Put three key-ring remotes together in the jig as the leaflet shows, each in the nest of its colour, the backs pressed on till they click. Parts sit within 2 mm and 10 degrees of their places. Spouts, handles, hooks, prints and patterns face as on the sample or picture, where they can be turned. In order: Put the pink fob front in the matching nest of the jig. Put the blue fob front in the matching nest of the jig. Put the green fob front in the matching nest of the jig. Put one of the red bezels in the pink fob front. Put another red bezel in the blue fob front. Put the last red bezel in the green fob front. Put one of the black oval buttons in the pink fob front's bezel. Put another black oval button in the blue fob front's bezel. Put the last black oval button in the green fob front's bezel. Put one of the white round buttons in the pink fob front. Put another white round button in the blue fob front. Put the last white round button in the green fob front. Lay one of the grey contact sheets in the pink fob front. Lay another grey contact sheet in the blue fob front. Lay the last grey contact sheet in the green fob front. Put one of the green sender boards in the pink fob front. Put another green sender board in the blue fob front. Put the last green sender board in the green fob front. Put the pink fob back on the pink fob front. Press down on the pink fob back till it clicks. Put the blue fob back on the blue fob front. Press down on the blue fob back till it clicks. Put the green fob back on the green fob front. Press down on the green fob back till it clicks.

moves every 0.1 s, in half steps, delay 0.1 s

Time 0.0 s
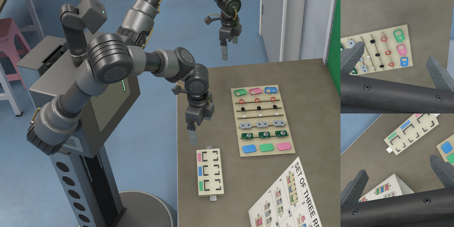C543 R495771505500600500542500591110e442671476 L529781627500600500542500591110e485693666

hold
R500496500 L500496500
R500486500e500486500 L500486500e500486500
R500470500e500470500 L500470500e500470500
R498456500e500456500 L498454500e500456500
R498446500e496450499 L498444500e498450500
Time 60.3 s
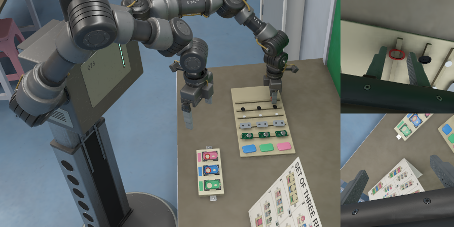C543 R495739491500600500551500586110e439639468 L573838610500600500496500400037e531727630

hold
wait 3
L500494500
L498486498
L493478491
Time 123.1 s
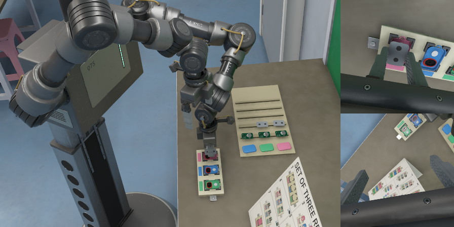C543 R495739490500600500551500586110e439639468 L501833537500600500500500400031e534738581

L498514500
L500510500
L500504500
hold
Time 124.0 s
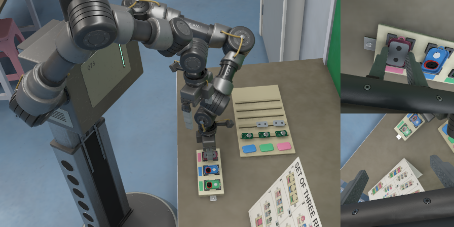C543 R495739491500600500551500586110e439639468 L500837536500600500500500400035e533740580

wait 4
L500498502500502500470
hold
L500498502500500500500
L500500500
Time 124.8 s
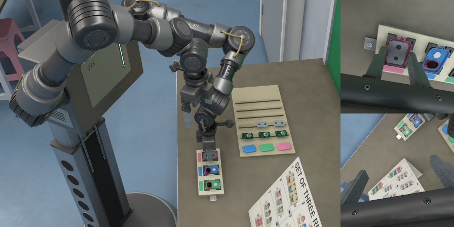C543 R495739491500600500551500586110e439639468 L500836536500600500500500400036e533740580

hold
hold
hold
L498502500
L498504500
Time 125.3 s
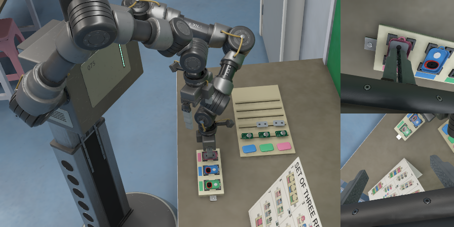C543 R495739491500600500551500586110e439639468 L501836536500600500500500400004e533740580

L500506500
hold
hold
L500500498
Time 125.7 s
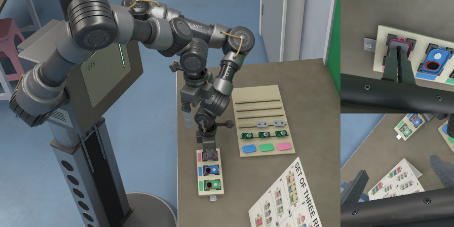C543 R495739491500600500551500586110e439639468 L500837536500600500500500400004e533741580

hold
L502500496
L502496498
L502494498
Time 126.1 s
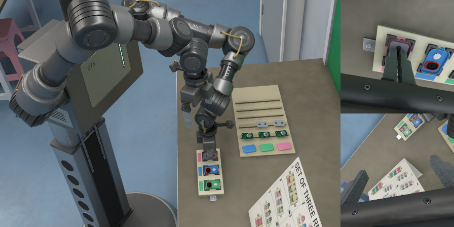C543 R495739491500600500551500586110e439639468 L501837536500600500500500400004e533741580

L500492500
L500494502500500500535
hold
L500498500
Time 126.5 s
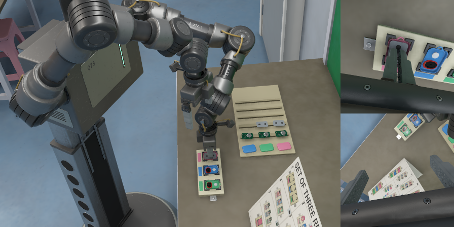C543 R495739491500600500551500586110e439639468 L501836536500600500500500400004e533740580

hold
hold
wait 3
L498496500
L500492502
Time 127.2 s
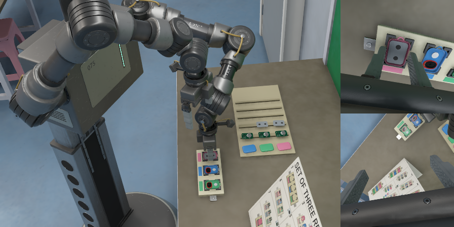C543 R495739491500600500551500586110e439639468 L501836536500600500500500400039e533740580

L509484507
L522482515
L544484530
L565488545
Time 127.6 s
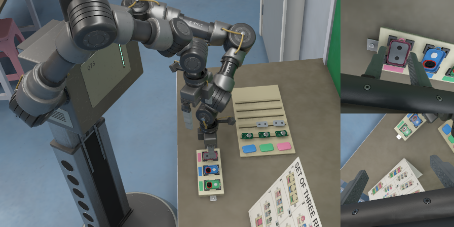C543 R495739491500600500551500586110e439639468 L503833537500600500500500400039e534738582

L583492557
L590496564e509468586
L594500567
L594500567
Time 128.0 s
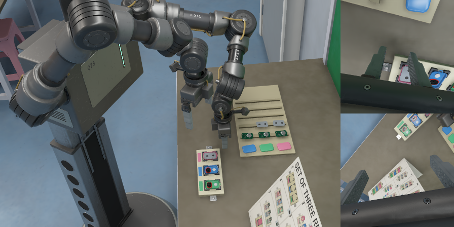C543 R495740491500600500551500586110e439639468 L518832548500600500500500400039e536733597

L594500567500502500500
L594498565
L594500565
L589500562
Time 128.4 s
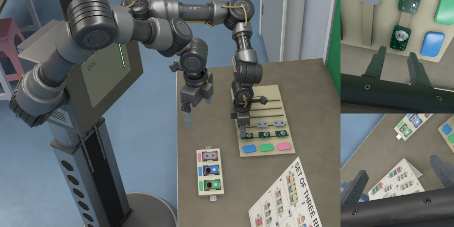C543 R495739491500600500551500586110e439639468 L537832561500600500499500400039e536728612

L578502554
L563504542
L543508530
L526508519e500498502
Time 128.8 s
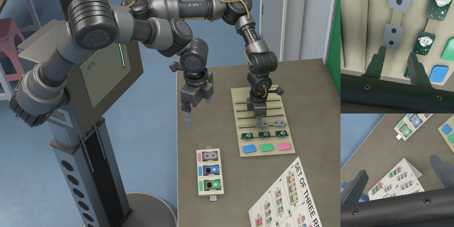C543 R495739491500600500551500586110e439639468 L552832572499600500499500400039e535727618

L513506510e500498500
L506504503e500500498
L500502500e500500498
hold
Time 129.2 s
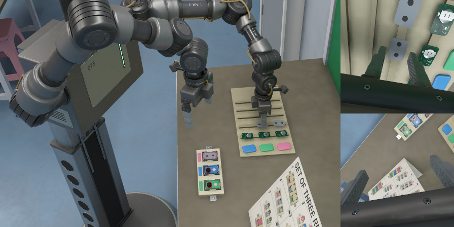C543 R495739491500600500551500586110e439639468 L556834574500600500499500400039e535727618

hold
hold
L500506500
L500514500
L498520500
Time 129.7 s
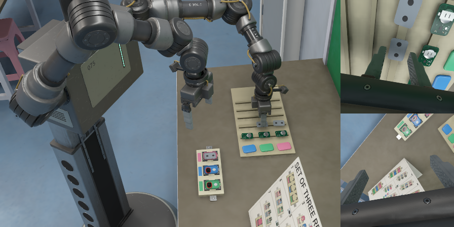C543 R495739491500600500551500586110e439639468 L556834574500600500499500400039e535727618

L498518498
L500512500
L500508500
hold
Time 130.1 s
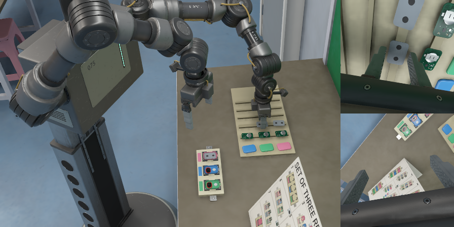C543 R495740491500600500551500586110e439639468 L556837574500600500499500400039e535729617

hold
hold
L500500500500500500490
hold
hold
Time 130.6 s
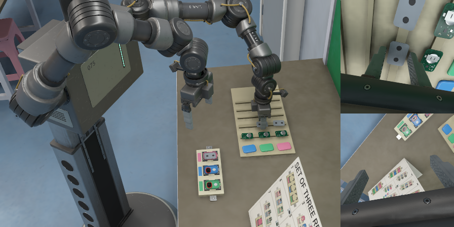C543 R495739491500600500551500586110e439639468 L556838574500600500499500400039e535729616

hold
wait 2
L500492500
L498486498
L491478491
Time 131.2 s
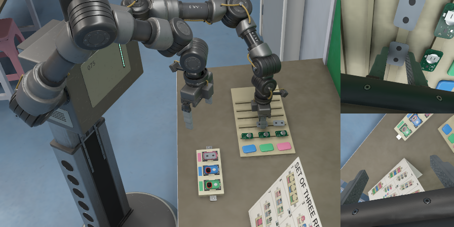C543 R495739491500600500551500586110e439639468 L556838574500600500499500400031e535729617

L480474481
L462474463
L445480444
L429488426
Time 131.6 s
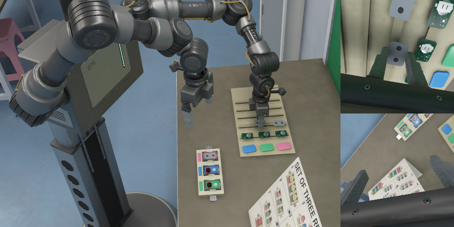C543 R495739491500600500551500586110e439639468 L552833571500600500499500400031e535727617

L422496421e509508445
L418500419500500500500e509512433
L416500416e506516424
L416500416e502520420
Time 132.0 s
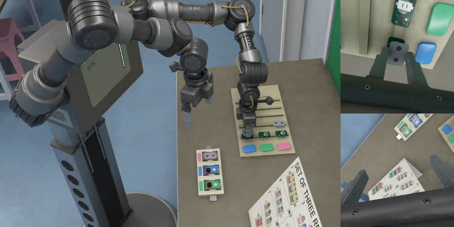C543 R495740491500600500551500586110e439639468 L538832556500600500499500400031e537729607

L416500418e499518415
L416500416
L418500417
L420500419
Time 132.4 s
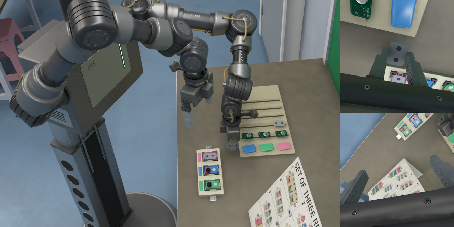C543 R495739491500600500551500586110e439639468 L521832539500600500499500400031e537732590

L423500425
L434502435
L444504446500498500500
L461510463
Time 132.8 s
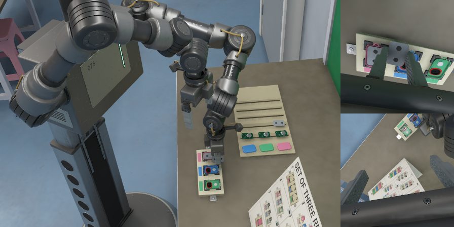C543 R495739491500600500551500586110e439639468 L506832525500600500499500400031e533737572

L475514477
L489516489
L497516496
L500514500
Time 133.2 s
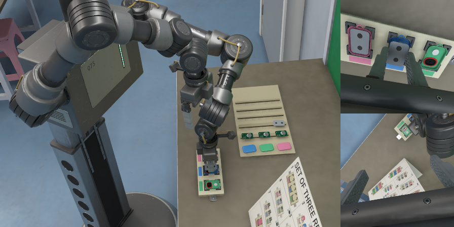C543 R495739491500600500551500586110e439639468 L500834519500600500500500400031e530740565

L500510500
hold
L500502500
hold
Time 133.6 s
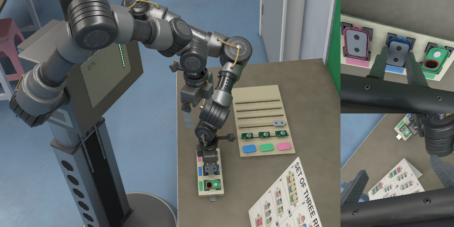C543 R495739491500600500551500586110e439639468 L500836519500600500500500400031e529741565

hold
hold
L500500500500500500506
hold
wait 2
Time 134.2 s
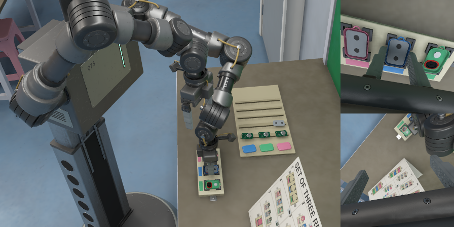C543 R495739491500600500551500586110e439639468 L500837519500600500500500400037e529741565

hold
hold
L502498500
L502498500500500500470
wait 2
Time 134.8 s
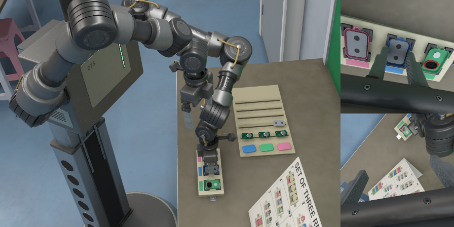C543 R495739491500600500551500586110e439639468 L501836519500600500500500400025e529741565

hold
hold
L500502500
L500504500
L500506500
